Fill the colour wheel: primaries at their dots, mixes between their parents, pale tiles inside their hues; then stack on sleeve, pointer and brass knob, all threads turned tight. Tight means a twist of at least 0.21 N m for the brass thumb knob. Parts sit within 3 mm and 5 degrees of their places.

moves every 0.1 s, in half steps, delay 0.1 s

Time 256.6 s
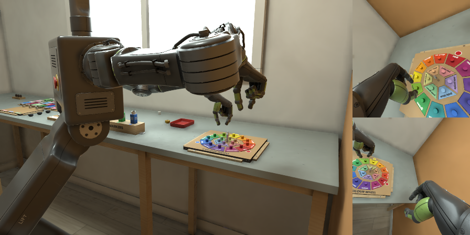C514 R552540446500600500586500550013t515527624i515567625m507544574r490540566l478539560e512505361 L549573532500600500401500483012t515472624i515434626m507457571r490460563l479461557e459538562

L425498620498480501500m499500502r500500502l500500502
L426498619498480501500m500500502
L426498619500480500500m500499502r500500502
L425498620500482500500e413486550
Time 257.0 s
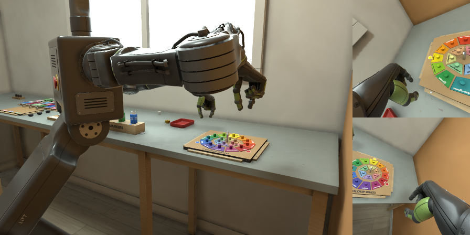C514 R552540447500600500586500550013t515527624i515567625m507544574r490540566l478539560e512505361 L533573558500600499405500468017t515476624i515431626m506457573r490461565l478461559e442538576

L426500619501482502500
L427498620501480502500
L427500620500480500500
L426498619500482500500
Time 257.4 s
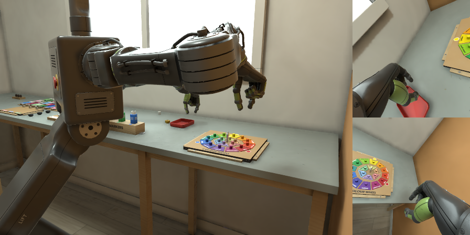C514 R552540447500600500586500550013t515527624i515567625m507544574r490540566l478539560e512505361 L517573584500600500411500455017t515476624i515430626m506457574r490460566l478461560e423535586

L426498619500482500500
L426500619500480500500
L428500617500480500500e442478509
L428498617500480500500e451474508
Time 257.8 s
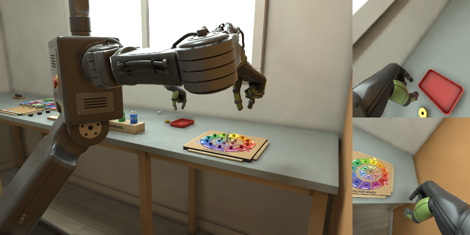C514 R552540447500600500586500550013t515527624i515567625m507544574r490540566l478539560e512505361 L502573610500600499418500442017t515476624i515430626m506457574r490460566l478461560e407532589

L428496617500480500500
L428498617502480499500
L430498614502482499500
L433500610501482502500
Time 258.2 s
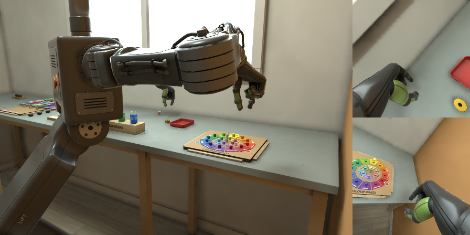C514 R552540447500600500586500550013t515527624i515567625m507544574r490540566l478539560e512506361 L486573636500600499428500431017t515476624i515430626m506457574r490460566l478461560e398527591

L443510595501484502500
L453522577502488499500
L466536553502492499500
L477542532502494499500
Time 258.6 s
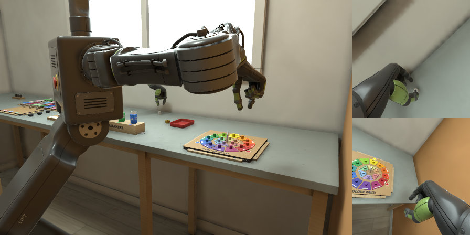C514 R552540447500600500586500550013t515527624i515567625m507544574r490540566l478539560e512506361 L474577655500600499435500424017t515476624i515430626m506457574r490460566l478461560e398527591

L490532515
L496516505501498502500
L499504498
hold
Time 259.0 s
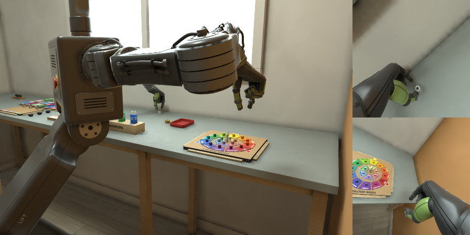C514 R552540447500600500586500550013t515527624i515567625m507544574r490540566l478539560e512506361 L472583658500600499437500422017t515476624i515430626m506457574r490460566l478461560e399529590

L499498498
hold
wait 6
L501496497
hold
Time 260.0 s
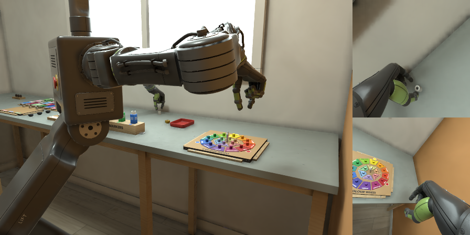C514 R552540447500600500586500550013t515527624i515567625m507544574r490540566l478539560e512506361 L472583658500600500437500422017t515476624i515430626m506457574r490460566l478461560e400530590

L500496496
hold
hold
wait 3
L497508499
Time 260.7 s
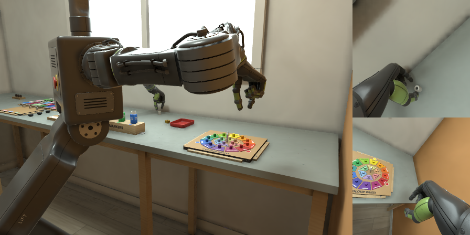C514 R552540447500600500586500550013t515527624i515567625m507544574r490540566l478539560e512506361 L472583658500600500437500422017t515476624i515430626m506457574r490460566l478461560e399530590

L495518499
L496524498
L499524498t500495500i500506500
L499518498
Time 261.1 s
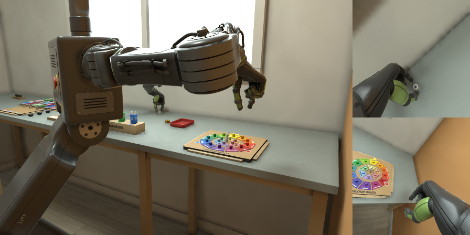C514 R552540447500600500586500550013t515527624i515567625m507544574r490540566l478539560e512506361 L472587658500600500437500422017t515476624i515430626m506457574r490460566l478461560e399531590

L499510498t500495500i500506500
Lt500495500i500506500
Lt500496500i501506500
L499498498t500495500i501507500
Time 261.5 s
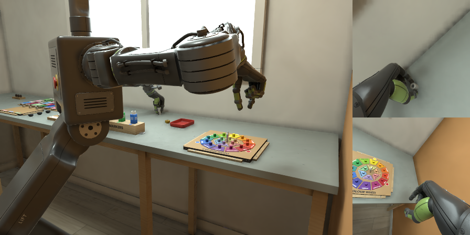C514 R552540447500600500586500550013t515527624i515567625m507544574r490540566l478539560e512506361 L472590658500600500437500422008t515470624i515438626m506456574r490460566l478461560e400532589

Lt500497499i500504499
Lt501493498i501507497m500500498r500499498l501500498
Lt501491497i501509496m500500497r500500497
L498494497m500500497l501500497
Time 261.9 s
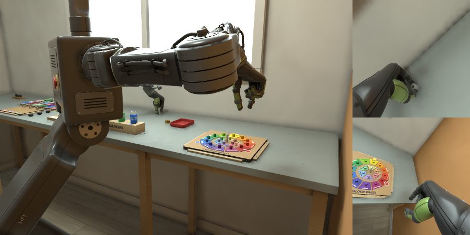C514 R552540447500600500586500550013t515527624i515567625m507544574r490540566l478539560e512506361 L472590658500600500437500422005t515469625i516441626m506456574r490460566l479461559e400532589

L502470492t501490497i501509497m500500497r500500497e490482503
L508442481502502499500m500500497r500500497l500500497
L522418454501504497500m500500497r500500497
L536412427500508500500
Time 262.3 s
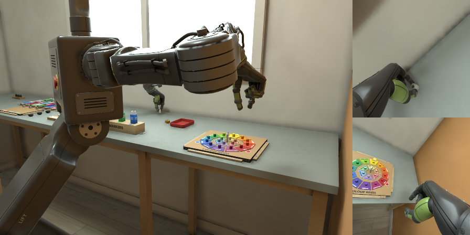C514 R552540447500600499586500550013t515527624i515567625m507544574r490540566l478539560e512505361 L473584656500600500437500423005t515468624i516441625m506456570r491460562l479461556e398529590

L552428404500510500500m500500497r499500497l500499498
L560458390498510501500
L563482383498512501500m500500497r500499498l500499498
L563494383500512500500
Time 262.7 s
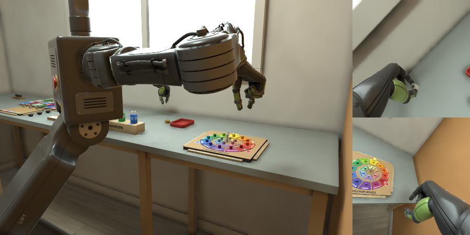C514 R552540447500600500586500550013t515527624i515567625m507544574r490540566l478539560e512505361 L483570637500600500432500427005t515468624i516441625m506456566r490460558l479460553e396526591

L562498381500512500500m500500497r500499499l500499499e534514498
L560496382500512500500e543512498
L563496383500512500500e554516496
L563498383498512501500m500499500r500499499l500499499e560520492
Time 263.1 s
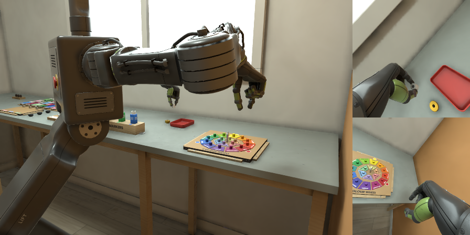C514 R552540447500600500586500550013t515527624i515567625m507544574r490540566l478539560e512505361 L497569612500600501426501433005t515468624i516441625m506456563r490459557l478459552e402529590

L563498383498514501500
L562498386499512498500
L561500384499512498500r499498499
L560498385500512500500
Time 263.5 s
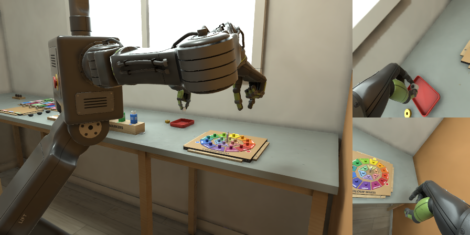C514 R552540447500600500586500550013t515527624i515567625m507544574r490540566l478539560e512505361 L512569587500600500420500440005t515468624i516441625m507455563r490458556l478458551e417533588

L561496384500512500500e585512468
L562498386500512500500e589506461
L561498387500512500500e589506454
L561498387500512500500e587506446
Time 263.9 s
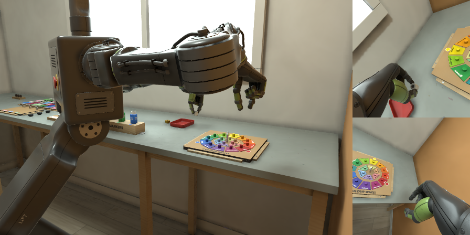C514 R552541447500600500586500550013t515527624i515567625m507544574r490540566l478539560e512505361 L526569562500600500415500448005t515468624i516441625m507455563r490457556l478458551e435536580

L561496387499512498500e584504438
L561496384499512498500e583500432
L560498390500512500500e578496428
L556498394500512500500e570494426
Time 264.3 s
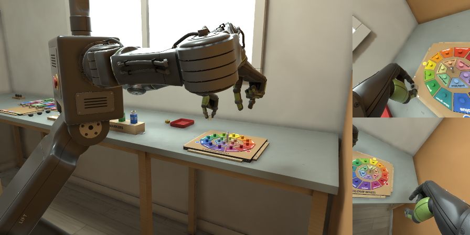C514 R552541446500600500586500550013t515527624i515567625m507544574r490540566l478539560e512505361 L539569537500600500410500456005t515468624i516441625m507455563r490457556l478458551e454537567

L547496411499510498500e556492434
L537498429499508498500e542492445
L525504448
L516508465499502498500
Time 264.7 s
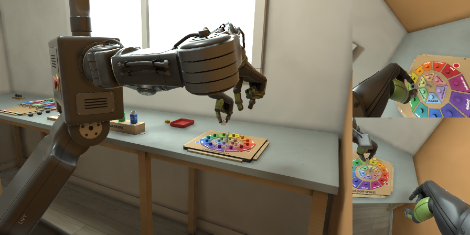C514 R552541446500600500586500550013t515527624i515567625m507544574r490540566l478539560e512505361 L551569517500600500407500463005t515468624i516441625m507455563r490457556l478458551e466535553

L509512483
L501510495
L497506499
hold
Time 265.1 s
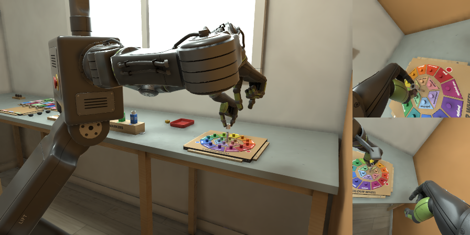C514 R552540446500600500586500550013t515527624i515567625m507544574r490540566l478539560e512505361 L553572512500600500407500463005t515468624i516441625m507455563r490457556l478458551e469536549

hold
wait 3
L497498502
L495498503
hold
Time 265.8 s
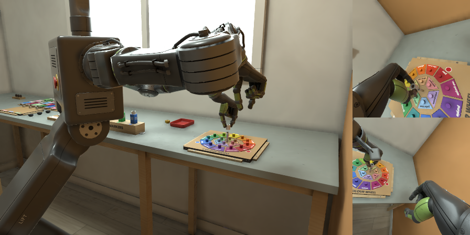C514 R552541446500600500586500550013t515527624i515567625m507544574r490540566l478539560e512505361 L553572512500600500407500463005t515468624i516441625m507455563r490457556l478458551e468536549

Lt502490498i501509498
hold
hold
hold
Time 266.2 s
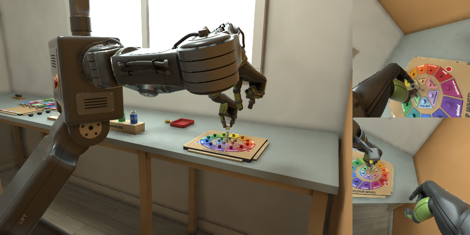C514 R552540446500600500586500550013t515527624i515567625m507544574r490540566l478539560e512505361 L553572512500600500407500463005t515467624i515440626m507455563r490457556l478458551e468537549

hold
hold
L497502499502502499500
L496508500503502498500
L496510500
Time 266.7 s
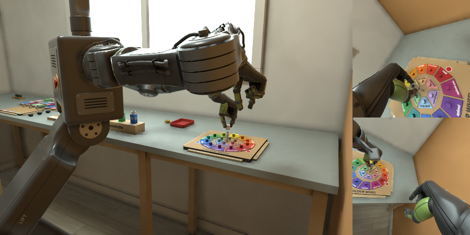C514 R552540446500600500586500550013t515527624i515567625m507544574r490540566l478539560e512505361 L553573512500600500407500464005t516467625i515440626m507455563r490457556l478458551e468537549

L498508501
L498506501
L497506502
L497504502
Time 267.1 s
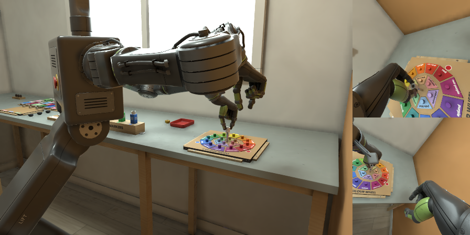C514 R552540446500600500586500550013t515527624i515567625m507544574r490540566l478539560e512505361 L553575512501600501407501464005t516467625i515440626m507455563r490457556l478458551e468538549

hold
hold
hold
L497506499499498498500
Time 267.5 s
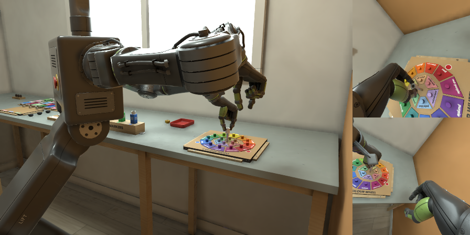C514 R552540446500600500586500550013t515527624i515567625m507544574r490540566l478539560e512505361 L553576512501600501407501464005t516467625i515440626m507455563r490457556l478458551e468538549

L496514498
L497520499
L498522501
L497524499
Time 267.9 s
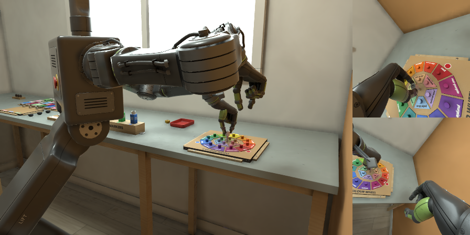C514 R552540446500600500586500550013t515527624i515567625m507544574r490540566l478539560e512505361 L553579512501600501407502463005t516467625i515440626m507455563r490457556l478458551e467540548

L497524499
L497520499
L498516501
L498512501
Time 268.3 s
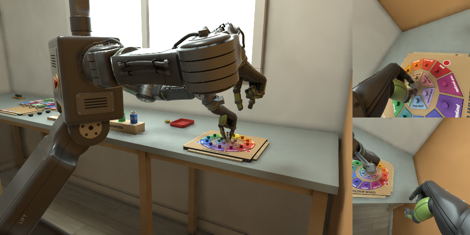C514 R552540447500600500586500550013t515527624i515567625m507544574r490540566l478539560e512505361 L553585512502600501407502463005t515467625i515440626m507455563r490457556l478458551e466543548

L497506499
hold
hold
Le504492502
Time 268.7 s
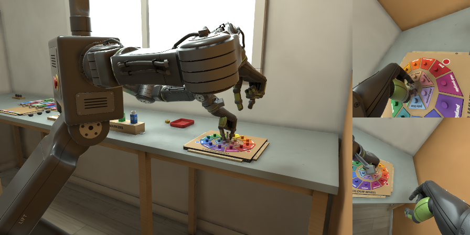C514 R552540446500600500586500550013t515527624i515567625m507544574r490540566l478539560e512505361 L553586512502600501407502463005t515467625i515440626m507455563r490457556l478458551e466544547

L497498499e507478508
Le512464512
Le513456513
L496500500e515458510
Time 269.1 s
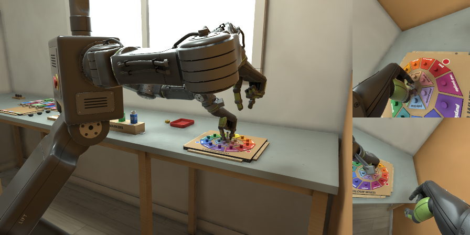C514 R552540447500600500586500550013t515527624i515567625m507544574r490540566l478539560e512505361 L553586512502600501407502464005t515467625i515440626m507455563r490457556l478458551e467539549

Le510470506
hold
hold
hold
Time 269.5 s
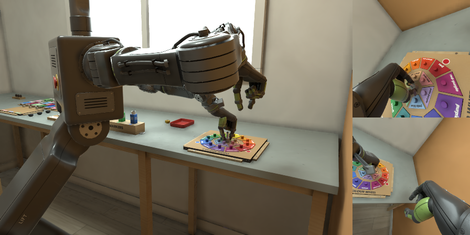C514 R552541446500600500586500550013t515527624i515567625m507544574r490540566l478539560e512505361 L553586512502600501407502463004t515467625i515440626m507455563r490457556l478458551e468533551

L498500501498498501500t501496499i501506499
Lt500501500i500501500
L498500501500498500500t500502500i500498500
L498496501t500504500i499496500
L497472502t500506500i499493499m500500502r500501502l500501501
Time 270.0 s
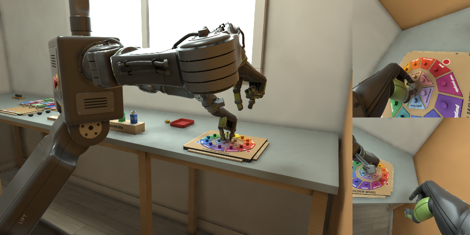C514 R552540446500600500586500550013t515527624i515567625m507544574r490540566l478539560e512505361 L553586512501600501407501462007t515468625i515439627m507455563r490457556l478458551e469533551

L497446502500502500500t500504500i499495499m500502506r501504503l501502505
L493436504t500501500i500498499m500501504r500501505l500501503
L487442510500496500500t500503500i500497500m500502505r500501504l501501505e501470513
L468464528500486500500t500504500i500497500m500502504r500499505l500500503e489480528
